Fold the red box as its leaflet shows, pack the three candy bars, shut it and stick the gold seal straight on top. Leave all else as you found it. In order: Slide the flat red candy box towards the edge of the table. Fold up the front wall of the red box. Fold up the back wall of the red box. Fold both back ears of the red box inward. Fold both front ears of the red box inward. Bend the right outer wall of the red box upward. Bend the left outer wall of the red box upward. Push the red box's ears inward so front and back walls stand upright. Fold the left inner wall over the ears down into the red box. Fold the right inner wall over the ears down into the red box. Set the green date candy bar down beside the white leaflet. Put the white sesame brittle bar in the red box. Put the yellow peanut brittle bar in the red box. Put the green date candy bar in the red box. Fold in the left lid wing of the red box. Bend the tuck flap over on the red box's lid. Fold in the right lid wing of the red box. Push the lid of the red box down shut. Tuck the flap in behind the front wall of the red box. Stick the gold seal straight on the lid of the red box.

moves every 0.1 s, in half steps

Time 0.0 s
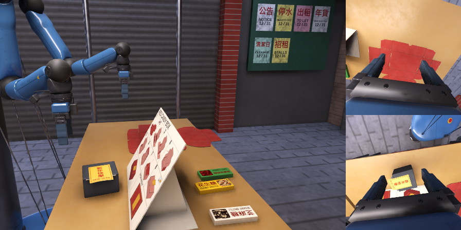C515 R407574456500600500476500597094e340536496 L437558571500600500476500597094e362523588

R500500500500500500460 L500500500500500500460
R506498508502498499460 L500500500500506500460
R513498520502492496460 L499502498500514500460
R527498540504486495500 L499504496502530499460
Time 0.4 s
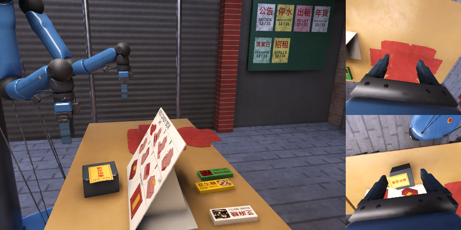C515 R409574459502600501472499596081e340536496 L437559570500600500484500599067e362523588

R541496561506478494460 L498508494503546498470
R556494580508470490460 L498510494503560498500
R569492596510466486460 L499512491503572498500
R575492604512464485460 L499512488504578495500
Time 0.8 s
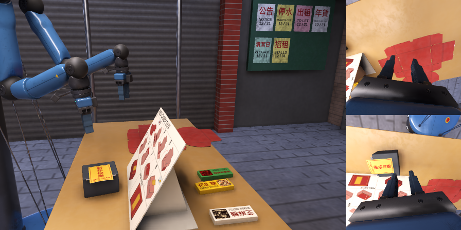C515 R422573478509599508451497587024e342536494 L436561568503600502532497595044e360523587

R573492605510462486469 L498512489504580495500
R573490605510462486500 L498512489503580498500
R573490608512462485500 L498512489503580498500
R573492608512462485500 L498514489505580497500
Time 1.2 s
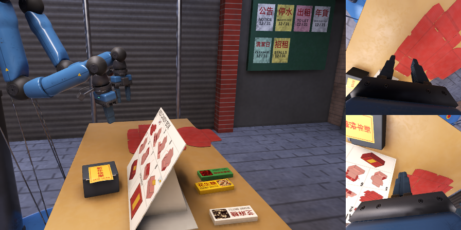C515 R438571501515597519428498569000e351535494 L436564566507600502581493558044e358525587

R573492605512462485500 L499514488505578497500
R573490605513462487500 L501512490503572498500
R573490608513462487500 L499510491502564496500
R573490608512462485500 L498508494502550496500
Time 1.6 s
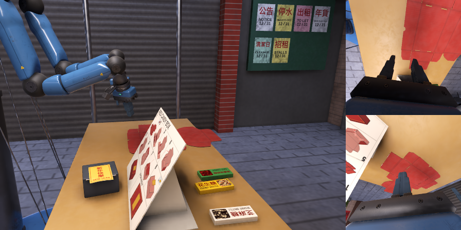C515 R454569525517594531411501545000e365533497 L436567564510599500599490510044e356526587

R571488606512462485500 L499504496502534499500
R570488605512462485500 L499500498500518500500
R570490605512462485500 L499500498500506500500
R566490598510464486500 L500500500
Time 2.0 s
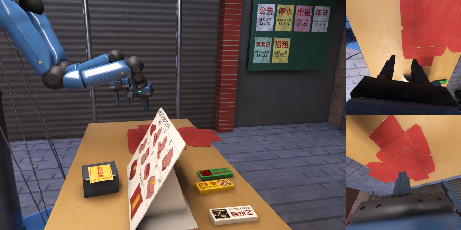C515 R469567548515589543402508518000e381527503 L436567563510599500599490498044e355526587

R558490586508470487500
R545492566508478490500
R531494542506484494500
R516496520502490496500
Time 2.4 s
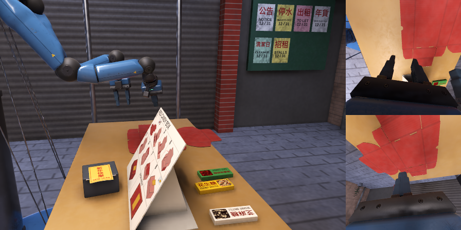C515 R478566561513586549401513503000e393519509 L436567564510599500599490498044e355526587

R506498506
R500498500
hold
R500500500
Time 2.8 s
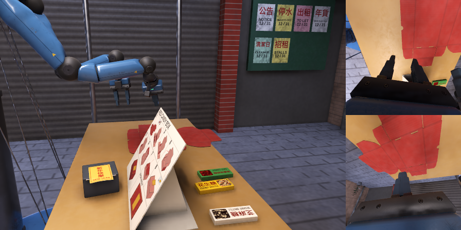C515 R478566561513586550401514502000e394518510 L436567563510599500599490498044e355526587

B502500506
B506499521
B511499538
B514498551
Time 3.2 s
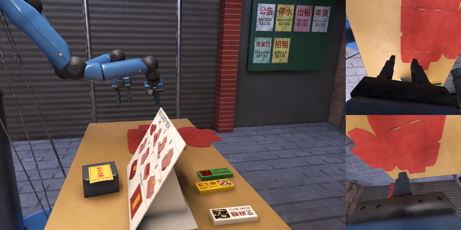C515 R479566575509586551401514494000e398518515 L436567574511599501599489506044e355526590

B515499555
B514499549
B510499535
B504499517
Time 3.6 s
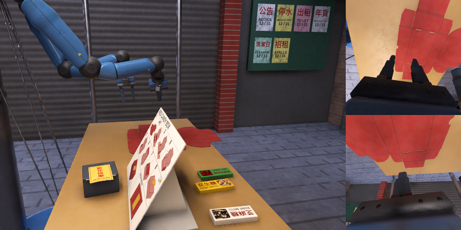C515 R480567599502586551403514481000e407518529 L438568592510599501598490519044e353526597

hold
hold
hold
hold
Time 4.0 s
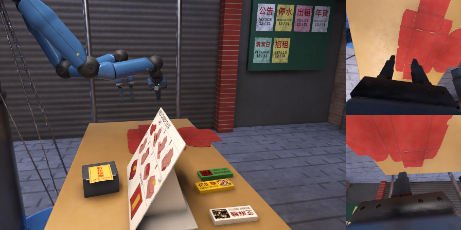C515 R478566597503586551403514481000e407518530 L436567591510599502598489519044e353526597

hold
hold
hold
hold
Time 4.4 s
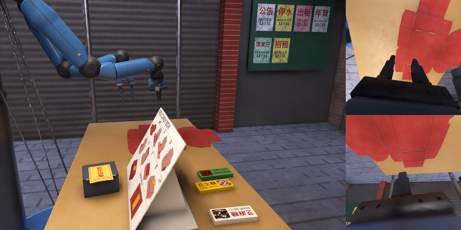C515 R479566599502586551403514481000e407518530 L437567592510599502598490519044e353526597

hold
R499500498 L499500498
R500508500e500510500 L500508500e500510500
R501520502e500522500 L501520502e500522500
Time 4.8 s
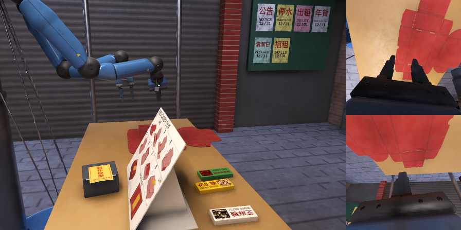C515 R479567598503586551403514481000e407519530 L437569591510599502598489519044e353527597

R501534502e500534500 L501532502e500534500
R500542500e500540500 L500542500e500540500
R499550498e500542500 L499550498e497542499
R499548498e500540500 L499548498e497542499
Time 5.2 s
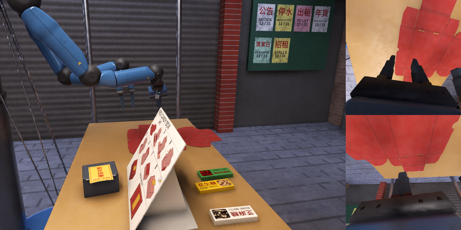C515 R479578598502586551403514481000e407527530 L437579591510599502598490519044e353535597

R500540500e500540500 L500542500e500540500
R500536500e500540500 L498538501e500540500
R500538500e500540500 L498538501e500540500
R500540500e500540500 L500540500e500540500
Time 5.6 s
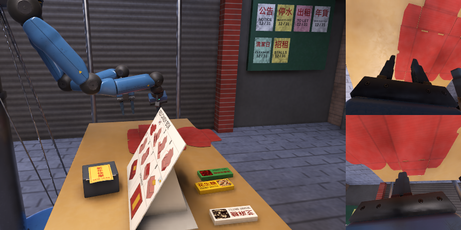C515 R479587598502586551403514481000e407536530 L437588591510599502598490519044e352544597

R500542500e500540500 L500542500e500540500
R500536500e500540500 L500538500e500540500
R498538501e500540500 L500540500e500540500
R498540501e500540500 L500538500e500540500
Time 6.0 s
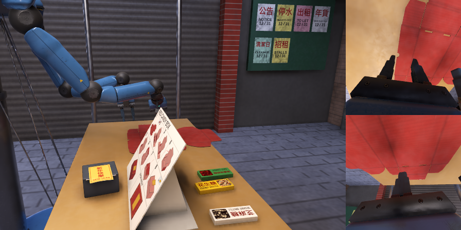C515 R479596598502586551403514481000e407545530 L437597591510599502598490519044e352553597

R500538500e500540500 L500536500e500540500
R500538500e500540500 L500538500e500540500
R500540500e500540500 L499540498e500540500
R499538498e500540500 L499538498e500540500
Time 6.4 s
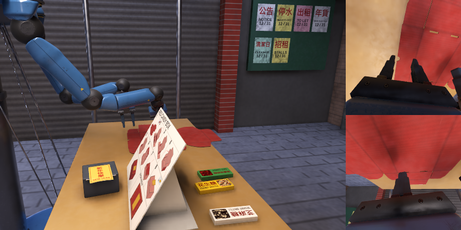C515 R479605598502586551403514481000e407554530 L437606591510599502598490519044e352562597

R499532498e500540500 L500534500e500540500
R500524500e500538500 L500524500e503538501
R500514500e500524500 L500512500e503522501
hold
